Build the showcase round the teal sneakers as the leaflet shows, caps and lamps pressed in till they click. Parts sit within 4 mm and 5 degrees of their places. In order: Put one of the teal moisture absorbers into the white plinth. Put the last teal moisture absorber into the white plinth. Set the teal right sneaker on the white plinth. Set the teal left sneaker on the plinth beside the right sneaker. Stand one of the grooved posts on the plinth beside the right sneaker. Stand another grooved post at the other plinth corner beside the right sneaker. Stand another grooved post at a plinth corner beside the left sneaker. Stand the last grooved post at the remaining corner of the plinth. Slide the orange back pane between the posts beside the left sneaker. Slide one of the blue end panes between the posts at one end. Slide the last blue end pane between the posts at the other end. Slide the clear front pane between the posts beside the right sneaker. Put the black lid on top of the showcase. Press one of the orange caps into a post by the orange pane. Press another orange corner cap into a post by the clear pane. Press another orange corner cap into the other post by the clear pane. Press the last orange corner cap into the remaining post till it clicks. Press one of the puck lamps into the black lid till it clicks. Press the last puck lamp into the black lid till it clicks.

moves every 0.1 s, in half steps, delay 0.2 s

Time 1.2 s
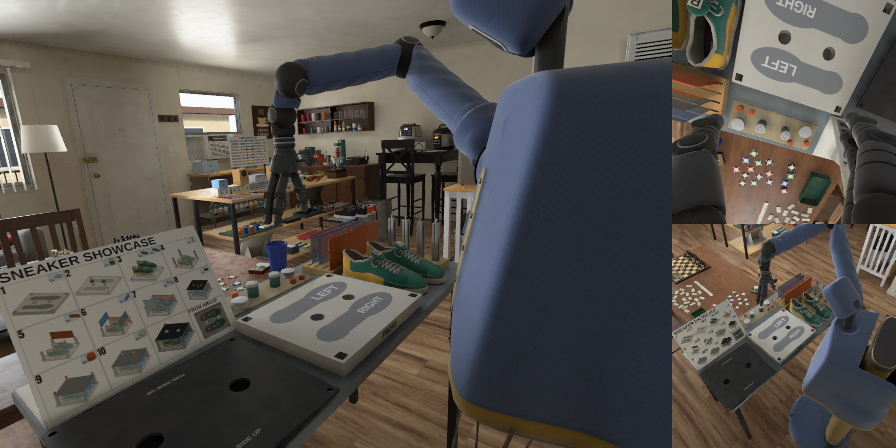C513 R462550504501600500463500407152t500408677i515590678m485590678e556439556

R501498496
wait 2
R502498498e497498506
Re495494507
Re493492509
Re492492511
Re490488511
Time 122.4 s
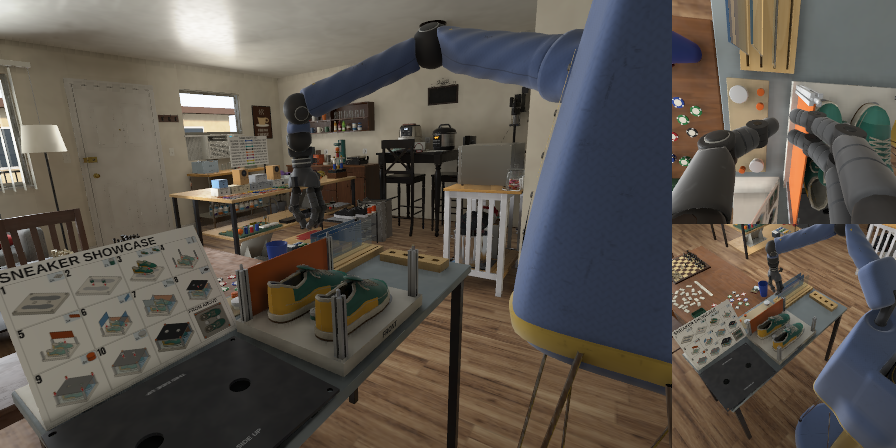C513 R474566541505600496581493442012t500482676i515516678m485516677e573439534

R531496599
R533498599
R531500597
R529502599
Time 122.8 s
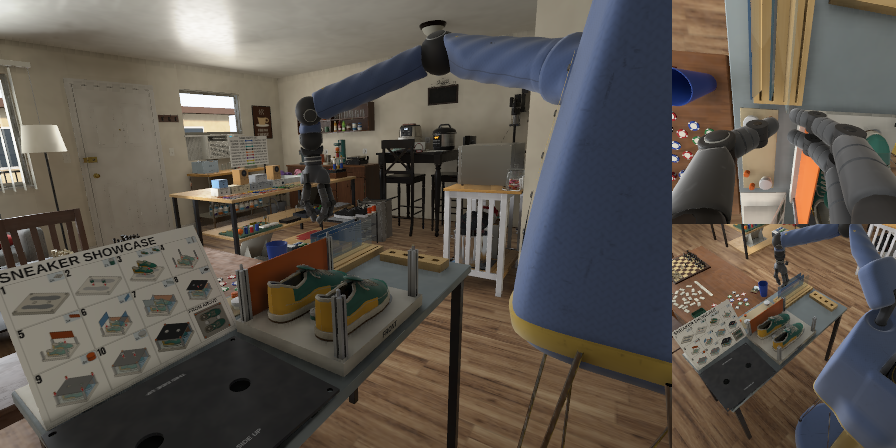C513 R482566565504600496581494442012t500482676i515516678m485516677e578441537

R531502601e499538510
R531504599504500503500e496542512
R532510593
R524516576
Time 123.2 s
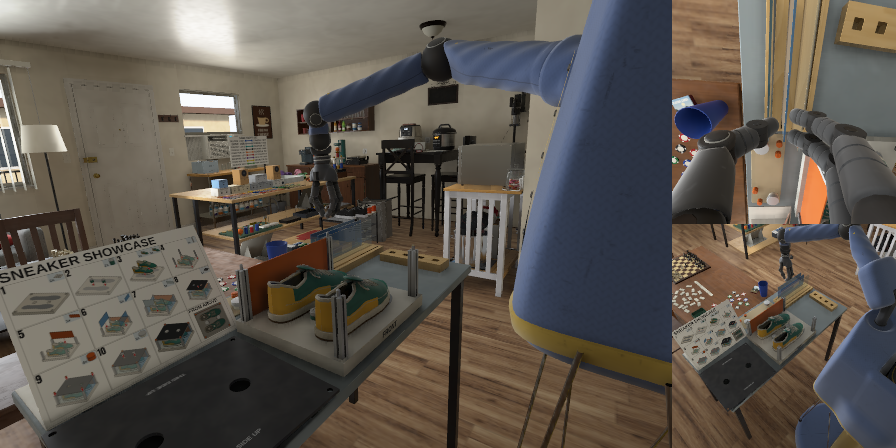C513 R488568585504600496581495442012t500482676i515516678m485516677e579447540

R517522555
R509530525
R503530506
R501520496
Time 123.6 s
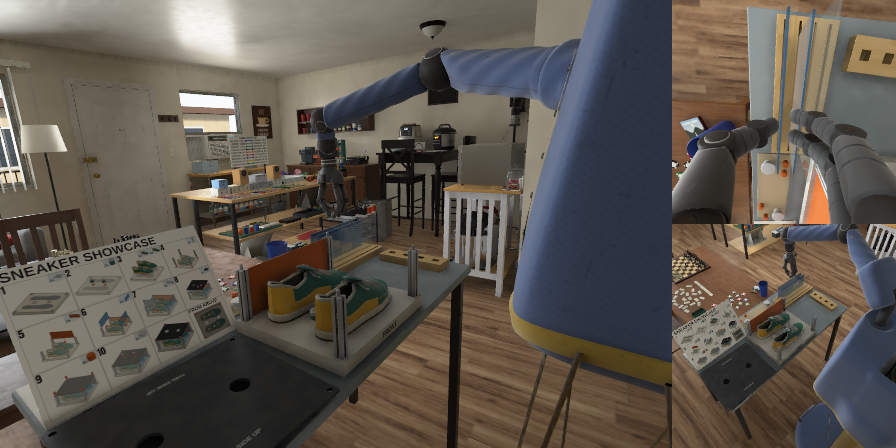C513 R491573598503600497581495441012t500482676i515516678m485516677e577453540

R501508496
R501498496
hold
hold
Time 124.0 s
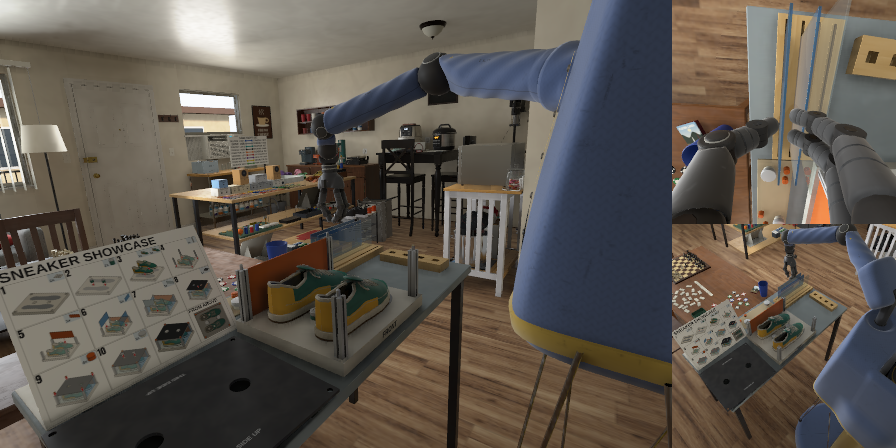C513 R491576598503600497581496441012t500482676i515516678m485516677e577454540

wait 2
R502506498497500495500
R500514498493500491500
R496522497493500491500
R496524497497500494500
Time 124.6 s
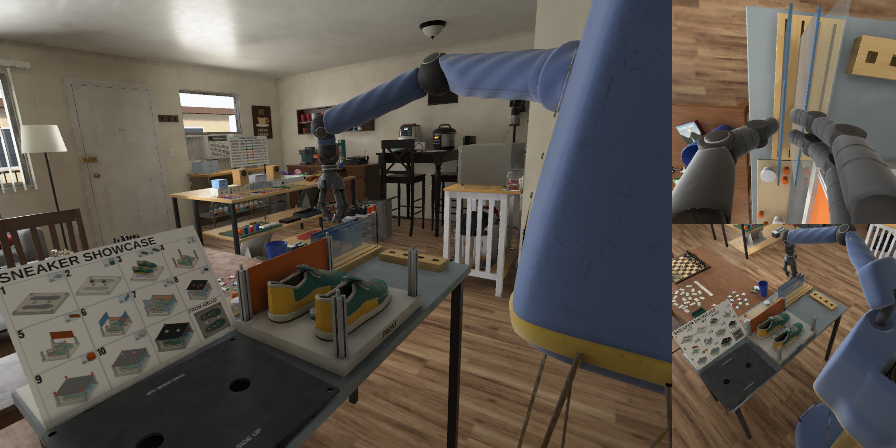C513 R492578598506600495581492442012t500482676i515516678m485516677e572457539

R498522500
R498516502
R496512501
R494510503
